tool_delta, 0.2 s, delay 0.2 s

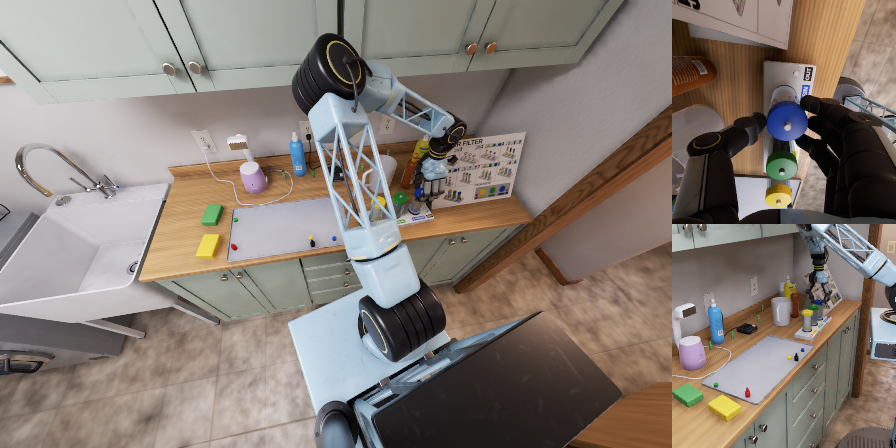R 360 683 658, 1 100 -3, 26 -3 -97, 55, tips 0 -36 176, 30 29 177, 0 42 178, -30 29 177. Camera 1732, 0 81 58, 100 0 0

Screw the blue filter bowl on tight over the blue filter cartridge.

R497501492501500416522t500488500i500516501m500509500r500516501
